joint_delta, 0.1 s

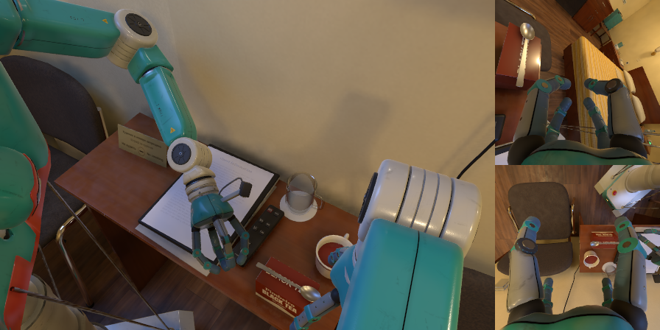R joints 81 47 -68 85 91 -92 -36, 518 -197 1065, 0 0 -100, 0 100 0, 126, tips 0 -73 123, 72 0 123, 0 72 123, -72 0 123. L joints 49 40 -85 100 -66 4 -54, 387 -15 893, 17 -91 -39, 18 -36 92, 32, tips 0 23 123, 22 0 123, 0 -22 123, -22 0 123. Torso joints 529. Camera 368 -325 1517, 12 64 -76, 98 -21 -2

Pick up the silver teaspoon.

R500501500500500500500500 L490480452482496353514499t500500499i500500500m500500500r500500500
